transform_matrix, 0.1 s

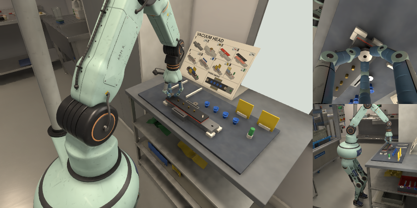R 433 152 72, 0 0 -100, 100 6 0, 20, tips 0 -18 146, 16 8 145, -15 9 146. Base. Camera -92 -391 597, 48 62 -62, 78 -62 -2
matrix: -0.056 0.998 0.002 0.433 0.998 0.056 -0.002 0.152 -0.002 0.001 -1.000 0.072; gripper: 0.020; thumb: 0.000 -0.018 0.146; index: 0.016 0.008 0.145; middle: -0.015 0.009 0.146
base: 0.000 0.000 0.000

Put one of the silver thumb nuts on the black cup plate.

matrix: 0.419 0.908 0.004 0.432 0.908 -0.419 0.006 0.152 0.007 0.001 -1.000 0.071; gripper: 0.005; thumb: 0.000 0.001 0.136; index: -0.004 -0.004 0.133; middle: 0.004 -0.005 0.133
